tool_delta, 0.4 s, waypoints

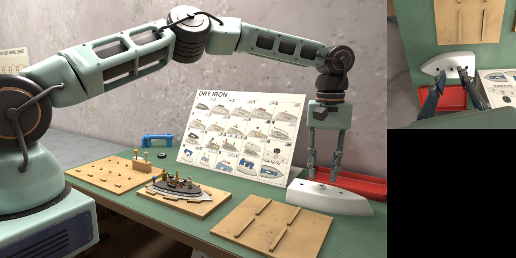R 330 277 661, 0 100 0, -92 0 40, 35. Base. Camera 1204, 0 23 97, 100 2 0

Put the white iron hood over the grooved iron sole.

R500500522
